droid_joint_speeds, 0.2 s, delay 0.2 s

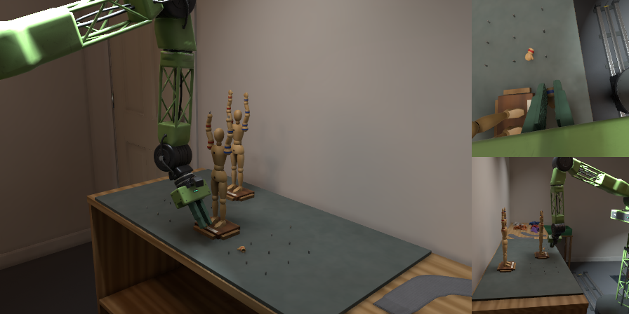R joints -6 68 118 80 -36 10, 737 -71 911, 8 -58 -81, -99 -13 -1, 14. Torso joints 973. Base. Camera -25 -1043 1487, 64 72 -28, 75 -67 1

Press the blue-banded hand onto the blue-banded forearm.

[0.27, -0.40, 0.12, -0.43, 0.93, -0.11, 1.00, -0.001, 0.000, 0.000, 0.00]
